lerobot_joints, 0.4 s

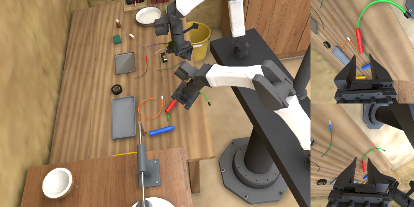R joints -17 10 115 58 69 -47, 315 -345 127, 6 35 -93, -50 82 28, 32. L joints 51 44 73 35 99 92, 399 -151 110, 41 -25 -88, -58 67 -46, 39. Camera 575 541 1088, -4 -58 -81, -95 26 -14
{"right_j1.pos": -16.7, "right_j2.pos": 9.7, "right_j3.pos": 115.0, "right_j4.pos": 58.2, "right_j5.pos": 69.3, "right_j6.pos": -46.9, "right_grip.pos": 43, "left_j1.pos": 51.5, "left_j2.pos": 44.1, "left_j3.pos": 73.2, "left_j4.pos": 35.4, "left_j5.pos": 99.3, "left_j6.pos": 92.0, "left_grip.pos": 52}

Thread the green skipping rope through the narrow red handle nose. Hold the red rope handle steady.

{"done": true}
